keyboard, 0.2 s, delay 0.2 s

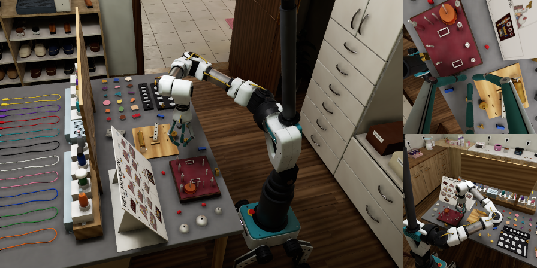R -27 1107 1160, 0 100 -1, -81 0 59, 16, tips 0 -16 198, 13 7 198, -12 7 198. Base. Camera 1228, 4 67 74, 100 -6 0

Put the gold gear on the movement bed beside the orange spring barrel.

> a12 f9 w45 e5 z7
